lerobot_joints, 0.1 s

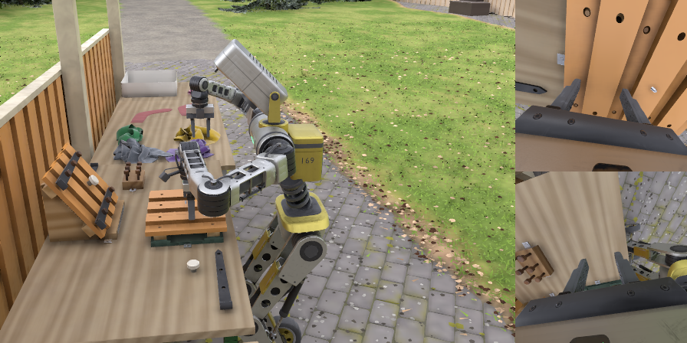R joints 101 85 -72 127 109 -112 136, 290 -340 193, 0 0 -100, -100 0 0, 48. L joints 83 47 -79 128 90 -97 82, 332 148 82, 0 0 -100, 2 -100 0, 72. Torso joints 370. Base. Camera 297 1657 818, -11 -92 -37, -99 12 1
{"right_j1.pos": 100.5, "right_j2.pos": 85.2, "right_j3.pos": -71.8, "right_j4.pos": 127.1, "right_j5.pos": 109.1, "right_j6.pos": -111.9, "right_j7.pos": 135.7, "right_grip.pos": 44, "left_j1.pos": 83.4, "left_j2.pos": 47.3, "left_j3.pos": -79.1, "left_j4.pos": 128.4, "left_j5.pos": 90.1, "left_j6.pos": -97.3, "left_j7.pos": 81.9, "left_grip.pos": 66, "t1.pos": 370.3, "forward.pos": 0.0, "left.pos": 0.0, "turn_left.pos": 0.0}

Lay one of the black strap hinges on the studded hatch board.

{"right_j1.pos": 100.5, "right_j2.pos": 85.1, "right_j3.pos": -71.8, "right_j4.pos": 127.1, "right_j5.pos": 109.1, "right_j6.pos": -111.9, "right_j7.pos": 135.7, "right_grip.pos": 44, "left_j1.pos": 86.6, "left_j2.pos": 51.6, "left_j3.pos": -75.4, "left_j4.pos": 130.0, "left_j5.pos": 96.0, "left_j6.pos": -100.3, "left_j7.pos": 79.8, "left_grip.pos": 66, "t1.pos": 370.2, "forward.pos": 0.0, "left.pos": 0.0, "turn_left.pos": 0.0}
